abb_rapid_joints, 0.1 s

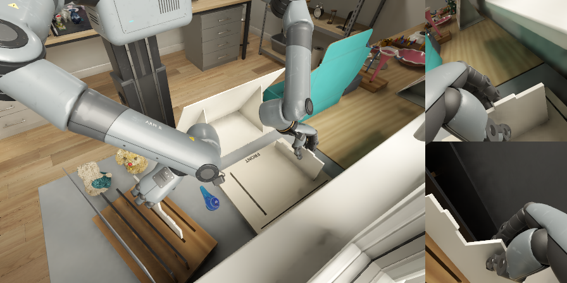R joints 70 48 -99 80 -107 103 -56, 434 -266 142, -47 -13 -87, 13 -99 7, 0, tips 16 40 123, 24 55 125, 6 56 124, -13 56 121. L joints 66 37 -92 71 -137 80 -31, 602 207 94, 29 0 -96, -17 -98 -6, 24, tips 17 -26 123, 25 -67 125, 6 -67 125, -14 -67 121. Torso joints 794. Base. Camera 755 -336 665, -51 45 -73, 66 75 0
T_ROB_R: MoveAbsJ [70.5,47.6,-98.8,80.0,-106.5,103.1,-55.6], vmax, fine, tool0;
T_ROB_R: g_MoveTo 0.0;
T_ROB_R: Set_thumb [15.7,39.9,123.3];
T_ROB_R: Set_index [24.2,55.5,124.8];
T_ROB_R: Set_middle [5.6,56.1,124.1];
T_ROB_R: Set_ring [-13.4,56.1,121.1];
T_ROB_L: MoveAbsJ [66.1,37.4,-92.3,70.6,-137.4,80.0,-30.7], vmax, fine, tool0;
T_ROB_L: g_MoveTo 24.4;
T_ROB_L: Set_thumb [16.9,-26.1,123.5];
T_ROB_L: Set_index [25.3,-67.1,124.7];
T_ROB_L: Set_middle [5.6,-66.8,124.5];
T_ROB_L: Set_ring [-14.4,-67.2,120.8];
Set_torso [793.8];
Set_base [0.0,0.0,0.0];

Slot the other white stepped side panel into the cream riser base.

T_ROB_R: MoveAbsJ [72.8,49.5,-99.1,82.7,-104.8,104.4,-55.6], vmax, fine, tool0;
T_ROB_R: Set_thumb [23.2,80.0,99.1];
T_ROB_R: Set_index [22.2,31.1,111.8];
T_ROB_R: Set_middle [5.6,44.7,118.3];
T_ROB_R: Set_ring [-13.3,49.7,118.6];
T_ROB_L: g_MoveTo 24.6;
T_ROB_L: Set_thumb [16.9,-25.8,123.5];
T_ROB_L: Set_index [25.3,-67.4,124.7];
T_ROB_L: Set_middle [5.6,-66.5,124.3];
T_ROB_L: Set_ring [-14.4,-66.4,120.7];
